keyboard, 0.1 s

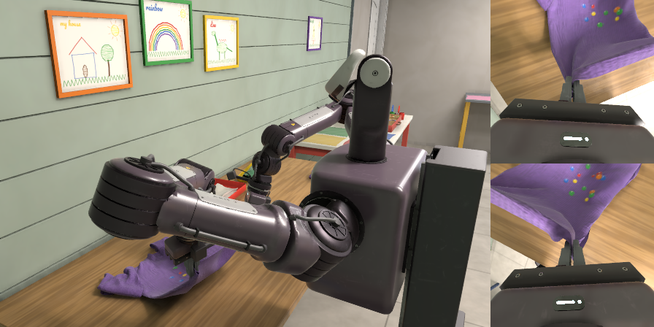R 1 547 1061, -30 94 -14, -4 13 99, 4. L -128 546 846, -3 95 30, 78 -16 61, 3. Base. Camera 1486, 0 31 95, 100 0 0

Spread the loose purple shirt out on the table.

R> d10 f10 s6 l1 x3 L> d10 f10 s6 l1 x2
